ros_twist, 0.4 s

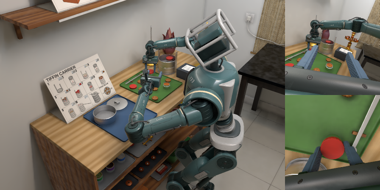R 503 -501 45, 0 0 -100, 99 11 0, 53. L 369 -137 249, 3 -100 1, -100 -3 1, 68. Base. Camera -2 1194 1050, 26 -78 -57, -95 -30 -3

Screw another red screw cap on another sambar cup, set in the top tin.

right_twist: {linear: {x: -0.001, y: 0.001, z: 0.000}, angular: {x: -0.01, y: 0.02, z: -1.83}}
right_gripper: {position: 0.043}
left_twist: {linear: {x: 0.000, y: 0.000, z: 0.000}, angular: {x: 0.00, y: 0.00, z: 0.00}}
left_gripper: {position: 0.068}
cmd_vel: {linear: {x: 0.000, y: 0.000}, angular: {z: 0.000}}
